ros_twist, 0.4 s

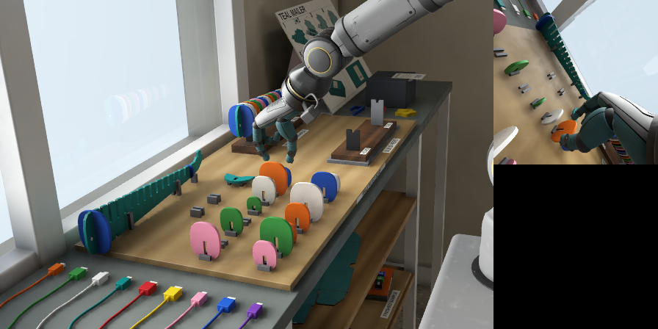R 468 -98 101, 1 -25 -97, 100 0 1, 18, tips 13 18 104, 13 61 106, 5 37 63. Base. Camera 52 847 457, 42 -84 -34, -90 -43 -6

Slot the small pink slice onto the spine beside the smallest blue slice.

twist: {linear: {x: -0.111, y: 0.016, z: -0.086}, angular: {x: -0.02, y: -0.01, z: -0.01}}
gripper: {position: 0.018}
thumb: {thumb_x: 0.000, thumb_y: 0.000, thumb_z: 0.000}
index: {index_x: 0.000, index_y: 0.000, index_z: 0.000}
middle: {middle_x: 0.000, middle_y: 0.000, middle_z: 0.000}
cmd_vel: {linear: {x: 0.000, y: 0.000}, angular: {z: 0.000}}
